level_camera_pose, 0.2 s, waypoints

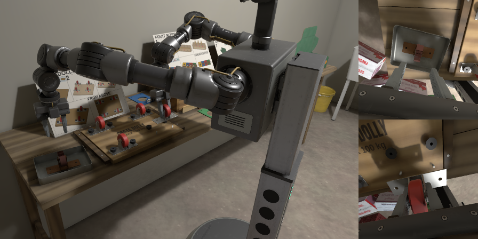R -43 631 1202, 15 97 -17, 74 0 67, 32. L -442 578 926, 0 100 0, 86 0 52, 52. Base. Camera 751, 2 48 88, 100 -4 0
R489658551515597483574500567032 L389644482500600500586500552052 B500500500

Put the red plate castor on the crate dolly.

R489662551515597483574500567010 L389645481
